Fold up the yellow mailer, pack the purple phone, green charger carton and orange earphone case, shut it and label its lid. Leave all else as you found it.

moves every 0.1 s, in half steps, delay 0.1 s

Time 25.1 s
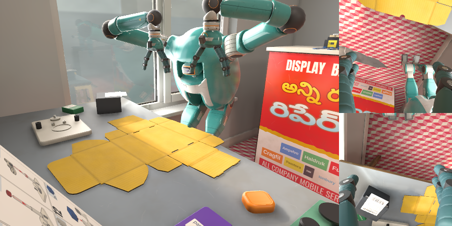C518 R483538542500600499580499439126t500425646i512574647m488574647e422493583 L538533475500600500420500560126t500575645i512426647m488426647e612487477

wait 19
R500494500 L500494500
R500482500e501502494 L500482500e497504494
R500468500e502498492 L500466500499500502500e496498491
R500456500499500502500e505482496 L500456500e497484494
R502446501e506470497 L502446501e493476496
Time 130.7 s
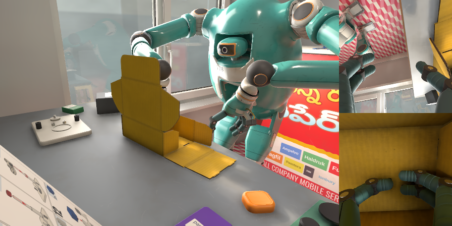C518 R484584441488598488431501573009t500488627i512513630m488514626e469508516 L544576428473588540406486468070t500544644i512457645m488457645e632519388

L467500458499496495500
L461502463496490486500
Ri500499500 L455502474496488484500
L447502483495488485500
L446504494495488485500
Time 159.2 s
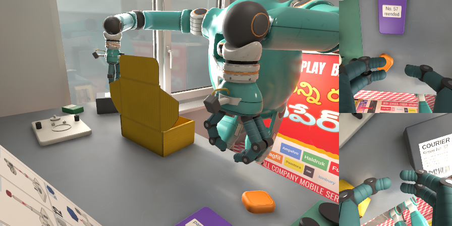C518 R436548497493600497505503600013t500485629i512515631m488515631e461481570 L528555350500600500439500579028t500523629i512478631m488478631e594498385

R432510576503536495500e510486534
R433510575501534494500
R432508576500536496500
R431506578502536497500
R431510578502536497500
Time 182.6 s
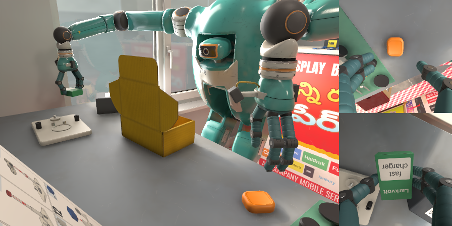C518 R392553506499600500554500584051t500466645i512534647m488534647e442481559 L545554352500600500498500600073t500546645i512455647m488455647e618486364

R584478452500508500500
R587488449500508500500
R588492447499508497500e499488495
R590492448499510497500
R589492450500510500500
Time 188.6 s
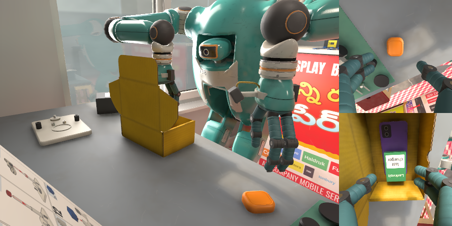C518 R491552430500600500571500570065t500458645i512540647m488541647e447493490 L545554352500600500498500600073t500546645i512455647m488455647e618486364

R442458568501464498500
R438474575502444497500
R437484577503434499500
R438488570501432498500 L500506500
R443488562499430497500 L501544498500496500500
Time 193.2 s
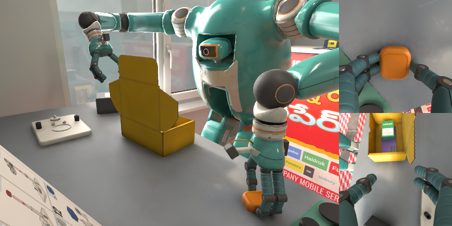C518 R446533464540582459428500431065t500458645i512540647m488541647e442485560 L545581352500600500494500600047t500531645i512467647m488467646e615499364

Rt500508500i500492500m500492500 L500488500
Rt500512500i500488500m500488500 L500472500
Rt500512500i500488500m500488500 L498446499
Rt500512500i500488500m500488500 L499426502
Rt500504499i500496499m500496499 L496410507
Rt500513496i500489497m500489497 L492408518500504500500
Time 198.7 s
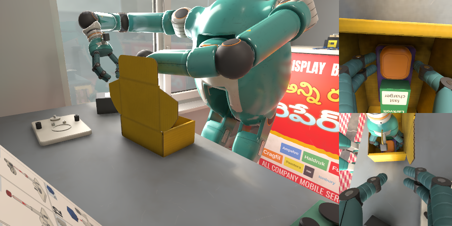C518 R446533464540582459428500431027t500477646i512522647m488521647e442485560 L481578441500600501572500569062t500540646i512460647m488460647e537514394

L500488500
L500474500
L500452500
L503434499e495474493
L506416494t500499500
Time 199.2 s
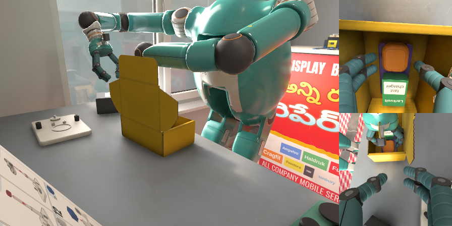C518 R446533464540582459428500431027t500477646i512522647m488521647e442485560 L481568441500600500572500569063t500541646i512460647m488460647e537509392

L515408486
L533416471
L552432454502500501500
L566450441510500510500
L575470435518500517500
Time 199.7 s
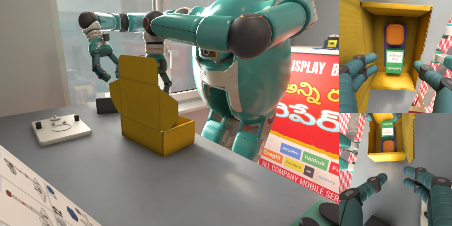C518 R446533464540582458428500431027t500477646i512522647m488521647e442485560 L492548432496600504572501569062t500540646i512460647m488461647e547500379

L580482431523500520500
L576484429523502520500
L569482425523502520500
L560480417525500521500
L549476408525500521500
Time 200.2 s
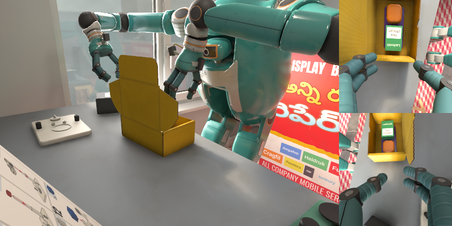C518 R446533464540582458428500431027t500477646i512522647m488521647e442485560 L511542412476594525573500569062t500540646i512460647m488461647e590501362

L539472405523500520500
L536470403523500520500
L532472412521500519500
L520484447511500513500
L506496482502500504500
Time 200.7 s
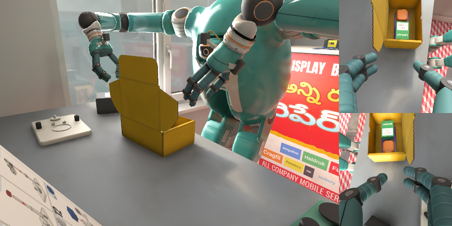C518 R446533464540582458428500431027t500477646i512522647m488521647e442485560 L520535390460582541572500569062t500540646i512460647m488461647e617496364

hold
L497500501500500500500
B499500500
B490497500
B476493500
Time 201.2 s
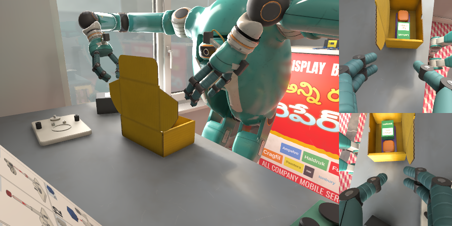C518 R446534465540582459428500431027t500477646i512522647m488521647e443485562 L520535390460582542572500569062t500540646i512460647m488461647e618496365

B464490500
B460489500
B466491500
B481495500
hold
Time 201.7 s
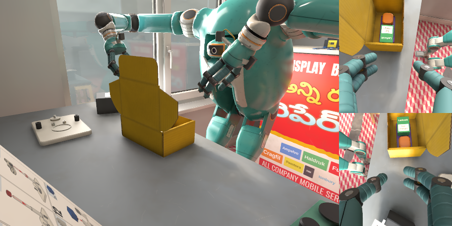C518 R457533482539582458428499431027t500477646i512522647m488521647e453485577 L531534407460582541572501569062t500540646i512460647m488461647e627496380

hold
hold
hold
hold
hold
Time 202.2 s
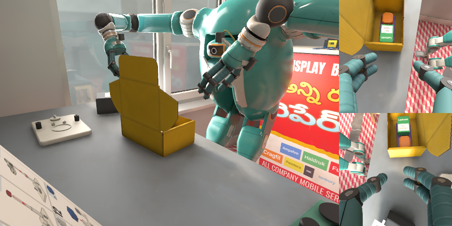C518 R456533480540582458428500431027t500477646i512522647m488521647e453485576 L530535406460582541572500569062t500540646i512460647m488461647e627496380

hold
R491496476 L477494484t500495500i500505500m500505500
R481490454 L455488469t500488500i500512500m500512500
R476490442 L444486461t500488500i500512500m500512500
R475490444 L444486461t500488500i500512500m500512500
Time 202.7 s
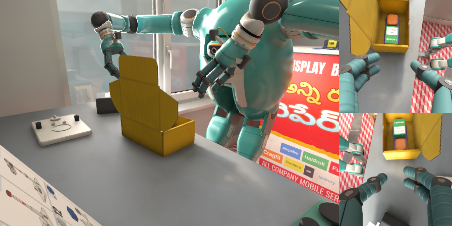C518 R453532472540582459428500431027t500477646i512522647m488521647e450488568 L522533400460582542572500569044t500531646i512469647m488470647e618498378

R477488445 L448486463t500496499i500503499m500503499
R478486446 L449486464t500487496i500510498m500510498
R477488445 L445488463t500498500i500501500m500501500
R477490445 L445496468t500490498i500507499m500507499
R481496445 L455520490t500503502i500500501m500500501
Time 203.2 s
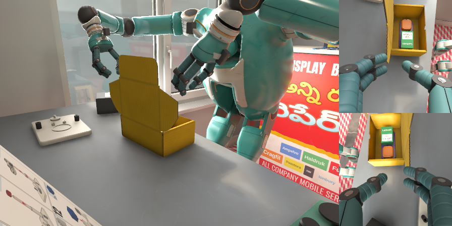C518 R446528457540582459428501431027t500477646i512522647m488521647e447491551 L507530390460582542573500569024t500520644i512478646m488478646e602500378

R489504447501502503500 L467540513
R504524458 L472554525500500500500
R518542469 L476550525
R524550475 L484532519
R524546479e503518488
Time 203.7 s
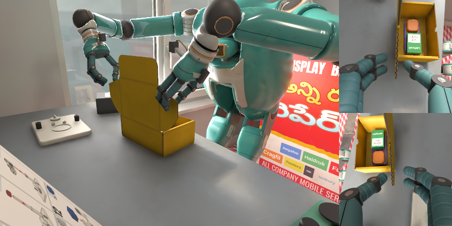C518 R448536446539582459427500431027t500477646i512522647m488521647e448495541 L500541395461582542573500569027t500522646i512478647m488478647e596506380

R514528487e501508494 L500500500
R506508494
hold
hold
R498500499t500505500i500496500m500496500 L498500496t500495500i500504500m500504500
R497500498i500495500m500495500 L492500493500502500500i500505500m500505500
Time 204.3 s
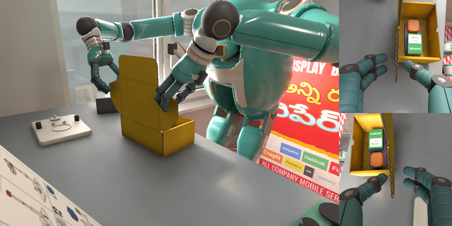C518 R450539444539582458427500432027t500477646i512522647m488521647e448497540 L499541395460582542572500569027t500522646i512478647m488478647e595506380

R498500496t500505500i500495500m500495500 L491500492t500494500i500505500m500505500
R497500498500502500500t500505500i500495500m500495500 L492500493500502500500t500494500i500505500m500505500
Rt500505500i500495500m500495500 L496502495t500494500i500505500m500505500
Rt500505500i500495500m500495500 Lt500500499i500505500m500505500
Rt500505500i500495500m500495500 Li500505500m500505500
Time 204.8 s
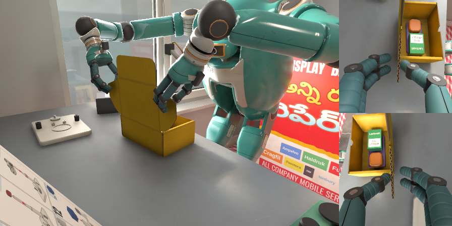C518 R449539444539582458427500432011t500485646i512514647m488514647e448497539 L498541393461582542573500568011t500514646i512486647m488486647e593506380

Rt500506500i500495500m500495500 L500500500t500502500i500505500m500505500
Rt500500499i500494500m500494500 Li500505500m500505500
Ri500494500m500494500 Li500505500m500505500
Rt500504499i500498499m500498499 Lt500499500i500503500m500503500
Rt500512496i500494497m500494497 Lt500493498i500504498m500504498
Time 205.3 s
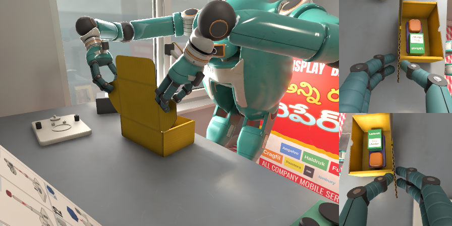C518 R449539444539582458426500432002t500488645i512506647m488506647e448497539 L498541393461582542573500568006t500516646i512493647m488493647e593506380

Rt500520492i500489494m500489494 L502500501t500485494i500509495m500509495
R504500500500498500500t500521489i500485492m500485492 L509500505500498500500t500480490i500514493m500514493
R509500505 L517498510500494500500t500481491i500514493m500513494
R511500509500512500500i500484492m500484492 L518498513500482500500t500483491i500514493m500513494
R512500512500530500500 L515498514500470500500
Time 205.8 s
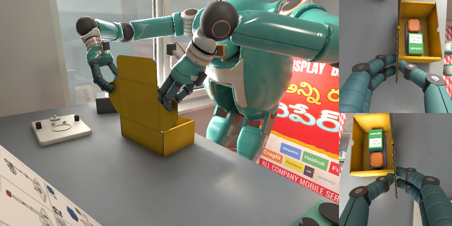C518 R450539444539582458426500432000t500492645i512506646m488506646e448496542 L500541395459582541571500571000t500510644i512496645m488496645e598506380

R515500514500536500500 L513498514500464500500
R516500512500536500500 L511498513500464500500
R516500509500538500500 L510498515500464500500
R517500507500538500500 L509500517500462500500
R519500507498536499500 L506500517502462501500i500512494m500515493
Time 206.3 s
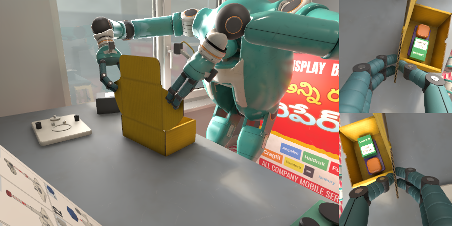C518 R454539447522582448408500461000t500492645i512505646m488507646e447494553 L503541398448582524543501590000t500510644i512497645m488495646e607504379

R520500505498536499500 L505500519502464501500
R520500502500536500500 L502500520502464501500
R519500499500538500500 L501500519502462501500
R522500499500538500500 L500500521502462501500
R522500499500536500500 L500500521500464500500
